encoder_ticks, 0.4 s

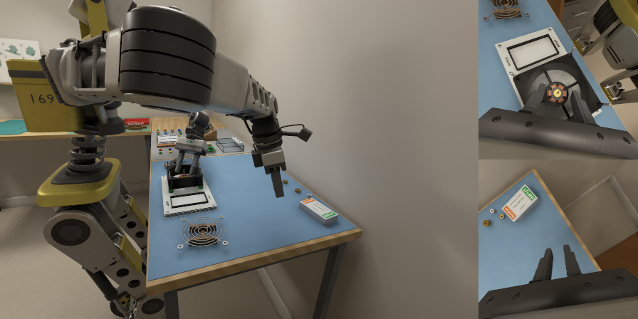R joints 101 63 -113 113 -107 71 74, 455 -301 137, 27 -10 -96, -34 -94 0, 22. L joints 78 40 -108 120 -80 49 -59, 253 32 64, -36 -46 -81, -79 61 0, 49. Torso joints 432. Base. Camera 190 -723 399, 32 88 -36, 94 -33 5
3201,2762,763,3333,836,2856,2887,22,2932,2501,817,3409,1133,2611,1378,49,432,0,0,2048

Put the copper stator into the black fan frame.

3132,2573,788,3109,881,2780,2760,22,3026,2636,835,3473,1203,2682,1388,49,430,0,0,2048
